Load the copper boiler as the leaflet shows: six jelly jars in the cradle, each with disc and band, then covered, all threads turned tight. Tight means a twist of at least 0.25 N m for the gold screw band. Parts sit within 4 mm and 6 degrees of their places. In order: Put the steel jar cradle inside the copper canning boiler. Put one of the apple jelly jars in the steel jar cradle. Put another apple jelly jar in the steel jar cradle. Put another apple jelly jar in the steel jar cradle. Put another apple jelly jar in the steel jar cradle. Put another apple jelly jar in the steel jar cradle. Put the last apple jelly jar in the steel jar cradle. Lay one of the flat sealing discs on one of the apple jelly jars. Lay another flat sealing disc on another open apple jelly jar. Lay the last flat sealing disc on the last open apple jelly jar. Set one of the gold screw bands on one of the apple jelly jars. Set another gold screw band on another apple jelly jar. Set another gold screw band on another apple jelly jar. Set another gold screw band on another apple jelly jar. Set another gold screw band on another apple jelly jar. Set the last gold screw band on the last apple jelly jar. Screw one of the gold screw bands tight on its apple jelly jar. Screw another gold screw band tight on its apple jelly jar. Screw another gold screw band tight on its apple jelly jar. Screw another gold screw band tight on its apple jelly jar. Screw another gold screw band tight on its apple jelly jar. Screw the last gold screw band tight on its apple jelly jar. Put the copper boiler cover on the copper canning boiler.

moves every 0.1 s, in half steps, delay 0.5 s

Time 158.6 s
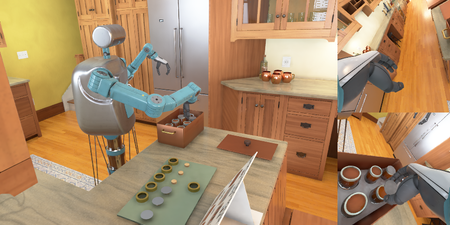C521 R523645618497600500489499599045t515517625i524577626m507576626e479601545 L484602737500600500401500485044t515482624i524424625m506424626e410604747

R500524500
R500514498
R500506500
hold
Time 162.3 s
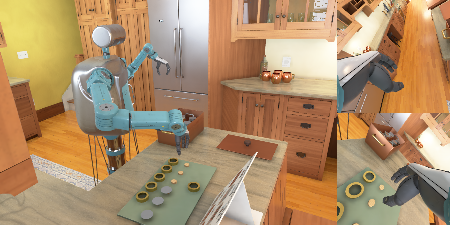C521 R510650518499600501544500590057t515511625i524583626m507583626e433590489 L484602737500600500401500485044t515482624i524424625m506424626e410604747

R461528423498514500500
R471522441498510500500
R481514464498506500500
R492506484500504500500
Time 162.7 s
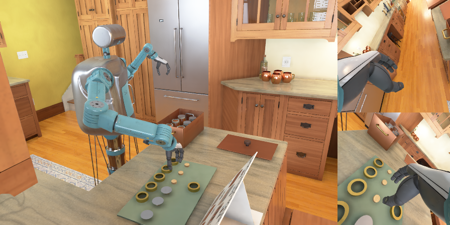C521 R498658496499600501555500584057t515511625i524583626m507583626e423585485 L484602737500600500401500485044t515482624i524424625m506424626e410604747

hold
hold
R500500502
R500504502
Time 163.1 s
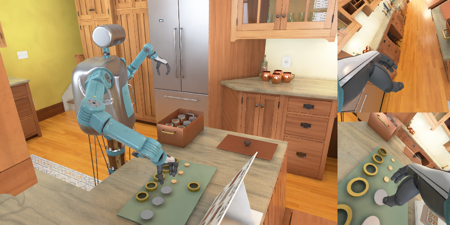C521 R492663482500600500562500579057t515511625i524583626m507583626e421584485 L484602737500600500401500485044t515482624i524424625m506424626e410604747

R500518500e508506502
R500534500
R502542502
R500546502
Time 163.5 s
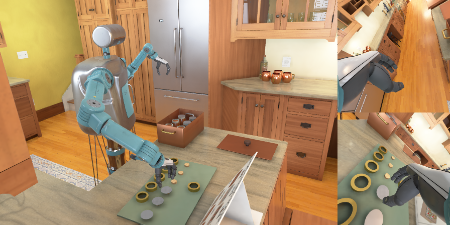C521 R491664480500600500563500578057t515511625i524583626m507583626e421584485 L484602737500600500401500485044t515482624i524424625m506424626e410604747

R500540500498498500500
R500532500
R500518500500500500500
R500508500
